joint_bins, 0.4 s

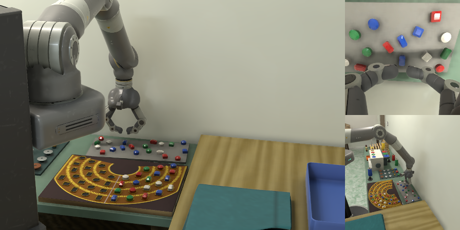R joints -39 75 -3 64 -7 47 -106, 594 403 55, 0 0 -100, -62 79 0, 13, tips 0 -19 158, 30 125 157, 0 17 160, -30 125 157. Torso joints 899. Base. Camera -590 -1088 892, 64 67 -37, 73 -68 2

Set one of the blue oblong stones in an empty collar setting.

124 129 122 125 135 131 153 26 128 127 128 128 128 128 128 129 128 128 128 128 128 128 128 128
